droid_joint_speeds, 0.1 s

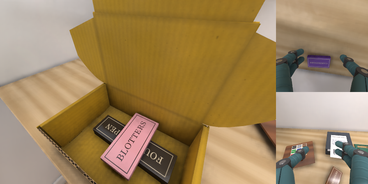R joints 8 35 14 140 36 -79 104, 445 -319 952, 81 13 -58, 15 -99 -1, 69, tips 0 -44 145, 12 43 147, -12 42 146. L joints 63 58 -45 62 71 -78 -69, 597 422 832, 16 1 -99, -15 99 -1, 96, tips 0 57 145, 12 -56 146, -12 -55 147. Torso joints 468. Base. Head 34 39. Camera 178 48 1029, 65 43 -63, 55 -83 0

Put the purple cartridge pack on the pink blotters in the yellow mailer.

[-0.02, 0.00, 0.00, 0.06, -0.01, -0.02, 0.02, 0.45, 0.000, 0.000, 0.000, 0.000, 0.000, 0.000, 0.000, 0.000, 0.000, 0.25, -0.29, -0.03, -0.67, -0.04, 0.07, -0.33, 0.24, 0.000, 0.000, 0.000, 0.000, 0.000, 0.000, 0.000, 0.000, 0.000, 0.000, 0.000, 0.000, 0.00, 0.00, 0.00]
